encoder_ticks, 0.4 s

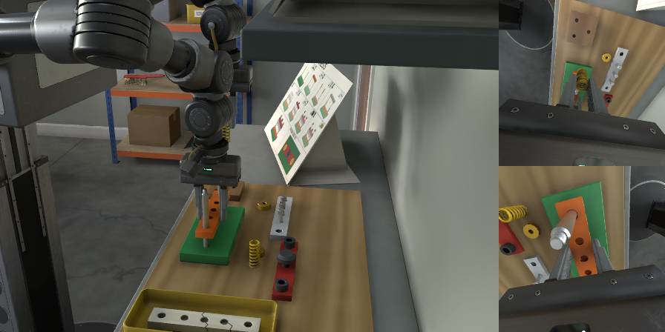R joints 99 10 -118 99 -63 5 78, 498 -96 77, 0 0 -100, -98 -18 0, 34. L joints 115 7 -109 106 -68 20 109, 470 53 219, 0 0 -100, 98 18 0, 19. Torso joints 794. Base. Camera 873 -951 588, -30 87 -40, 94 33 1
3177,2162,707,3176,1331,2102,2930,34,3357,2129,808,3252,1271,2270,3285,19,794,0,0,2048

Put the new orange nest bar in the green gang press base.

3140,2155,694,3151,1346,2079,2915,46,3356,2130,808,3253,1272,2269,3284,15,795,0,0,2048
